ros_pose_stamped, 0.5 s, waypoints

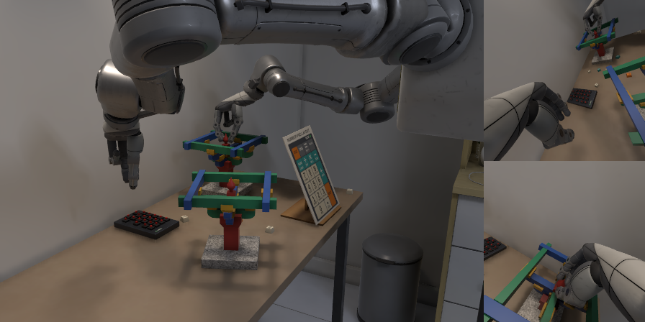R 684 -108 954, -1 20 -98, 99 14 2, 9, tips 16 36 134, 26 62 135, 7 60 135, -11 47 60. L 574 355 979, 0 0 -100, -82 57 0, 25, tips 15 -30 134, 25 -71 135, 7 -71 135, -11 -43 71. Base. Camera -129 960 1288, 55 -78 -29, -82 -58 0
right_pose: {position: {x: 0.6836, y: -0.1078, z: 0.9543}, orientation: {x: -0.651, y: -0.753, z: -0.075, w: 0.069}}
right_gripper: {position: 0.0094}
right_thumb: {thumb_x: 0.0161, thumb_y: 0.0355, thumb_z: 0.1339}
right_index: {index_x: 0.0262, index_y: 0.0622, index_z: 0.1354}
right_middle: {middle_x: 0.0070, middle_y: 0.0601, middle_z: 0.1348}
right_ring: {ring_x: -0.0107, ring_y: 0.0471, ring_z: 0.0601}
left_pose: {position: {x: 0.5745, y: 0.3554, z: 0.9787}, orientation: {x: 0.464, y: -0.886, z: -0.001, w: 0.001}}
left_gripper: {position: 0.0250}
left_thumb: {thumb_x: 0.0151, thumb_y: -0.0298, thumb_z: 0.1345}
left_index: {index_x: 0.0252, index_y: -0.0708, index_z: 0.1353}
left_middle: {middle_x: 0.0069, middle_y: -0.0712, middle_z: 0.1349}
left_ring: {ring_x: -0.0110, ring_y: -0.0434, ring_z: 0.0711}
base: {forward: 0.0000, left: 0.0000, turn_left: 0.000}

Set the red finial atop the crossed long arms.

right_pose: {position: {x: 0.6836, y: -0.1079, z: 0.9544}, orientation: {x: -0.651, y: -0.753, z: -0.075, w: 0.069}}
right_gripper: {position: 0.0124}
right_thumb: {thumb_x: 0.0161, thumb_y: 0.0345, thumb_z: 0.1339}
right_index: {index_x: 0.0262, index_y: 0.0632, index_z: 0.1354}
right_middle: {middle_x: 0.0070, middle_y: 0.0612, middle_z: 0.1348}
right_ring: {ring_x: -0.0107, ring_y: 0.0472, ring_z: 0.0601}
left_pose: {position: {x: 0.5745, y: 0.3552, z: 0.9788}, orientation: {x: 0.464, y: -0.886, z: -0.001, w: 0.001}}
left_gripper: {position: 0.0255}
left_thumb: {thumb_x: 0.0150, thumb_y: -0.0295, thumb_z: 0.1345}
left_middle: {middle_x: 0.0069, middle_y: -0.0713, middle_z: 0.1349}
left_ring: {ring_x: -0.0111, ring_y: -0.0438, ring_z: 0.0705}
